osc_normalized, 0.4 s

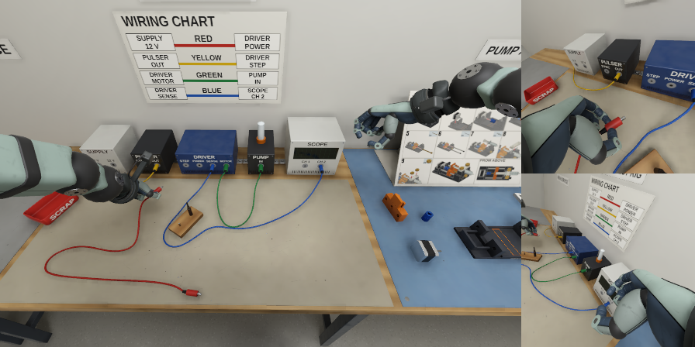R 543 -233 256, -19 39 -90, 90 43 0, 12, tips 14 22 91, 14 57 92, 5 37 62, -9 34 55. L 530 286 88, 27 -48 -83, -55 -79 27, 2, tips 14 -28 90, 15 -49 92, 5 -38 53, -8 -36 47. Base. Head 0 45. Camera 133 0 569, 70 0 -71, 0 -100 0

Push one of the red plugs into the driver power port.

[0.008, -0.002, -0.003, 0.001, 0.005, 0.000, 0.72, 0.000, 0.000, 0.000, 0.000, 0.000, 0.000, 0.000, 0.000, 0.000, 0.000, 0.000, 0.000, 0.006, -0.002, -0.002, 0.000, 0.003, 0.000, 1.00, 0.000, 0.000, 0.000, 0.000, 0.000, 0.000, 0.000, 0.000, 0.000, 0.000, 0.000, 0.000, 0.286, -0.024, 0.009, 0.000, 0.000]
